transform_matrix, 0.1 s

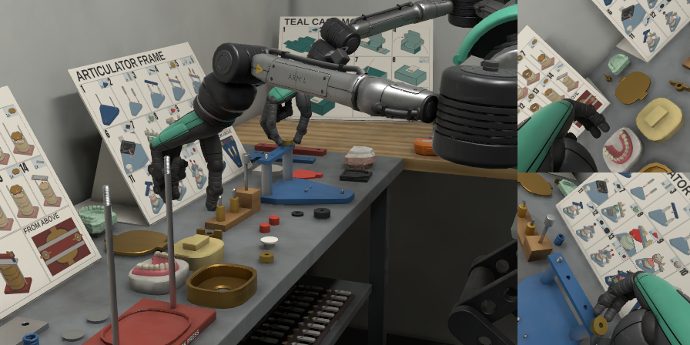R 529 -141 99, 1 -1 -100, 88 47 0, 22, tips 12 28 124, 24 64 125, 5 65 124, -10 43 56, -22 42 51. L 486 369 132, 1 1 -100, -98 21 -1, 56, tips 15 -11 124, 23 -82 125, 6 -82 125, -10 -40 66, -21 -39 59. Base. Camera -33 1378 479, 37 -89 -27, -93 -38 -1
right matrix: -0.467 0.884 0.010 0.529 0.884 0.467 -0.012 -0.141 -0.015 0.003 -1.000 0.099; gripper: 0.022; thumb: 0.012 0.028 0.124; index: 0.024 0.064 0.125; middle: 0.005 0.065 0.124; ring: -0.010 0.043 0.056; little: -0.022 0.042 0.051
left matrix: -0.215 -0.977 0.009 0.486 -0.977 0.215 0.009 0.369 -0.011 -0.007 -1.000 0.132; gripper: 0.056; thumb: 0.015 -0.011 0.124; index: 0.023 -0.082 0.125; middle: 0.006 -0.082 0.125; ring: -0.010 -0.040 0.066; little: -0.021 -0.039 0.059
base: 0.000 0.000 0.000

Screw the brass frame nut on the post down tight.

right matrix: -0.451 0.892 0.010 0.529 0.892 0.451 -0.012 -0.152 -0.015 0.003 -1.000 0.114; gripper: 0.032; thumb: 0.014 0.022 0.124; index: 0.024 0.069 0.125; middle: 0.006 0.070 0.125; ring: -0.010 0.041 0.062; little: -0.022 0.041 0.055
left matrix: -0.324 -0.946 0.002 0.464 -0.946 0.324 0.004 0.331 -0.005 0.000 -1.000 0.110; ring: -0.010 -0.040 0.065
